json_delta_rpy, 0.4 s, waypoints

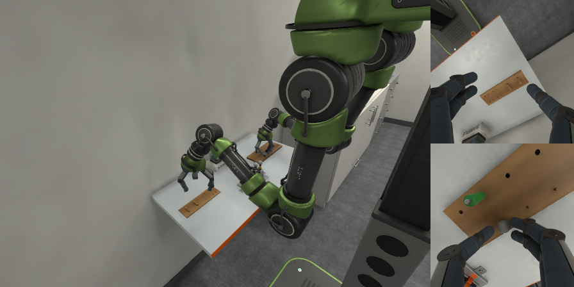R 530 -275 896, 0 0 -100, -50 -86 0, 24, tips 0 -21 145, 12 20 147, -12 20 147. L 448 293 1061, 0 0 -100, 64 77 0, 76, tips 0 47 145, 12 -46 147, -12 -46 147. Base. Camera -68 627 1611, 65 -56 -51, -69 -72 -9

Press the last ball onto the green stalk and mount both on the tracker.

{"right": {"position": {"x": 0.0, "y": -0.3, "z": -7.8}, "rotation": {"roll": -0.1, "pitch": -0.1, "yaw": 0.0}, "grip": 0.09, "thumb": {"thumb_x": 0.0, "thumb_y": 7.8, "thumb_z": -1.0}, "index": {"index_x": 0.0, "index_y": -6.7, "index_z": -1.0}, "middle": {"middle_x": 0.0, "middle_y": -7.6, "middle_z": -1.2}}, "left": {"position": {"x": 0.2, "y": -0.2, "z": 0.0}, "grip": 0.61, "thumb": {"thumb_x": 0.0, "thumb_y": 0.8, "thumb_z": 0.2}, "index": {"index_x": 0.0, "index_y": -0.7, "index_z": 0.0}, "middle": {"middle_x": 0.0, "middle_y": -0.1, "middle_z": -0.2}}, "base": {"forward": 0.0, "left": -0.1, "turn_left": 0.0}}
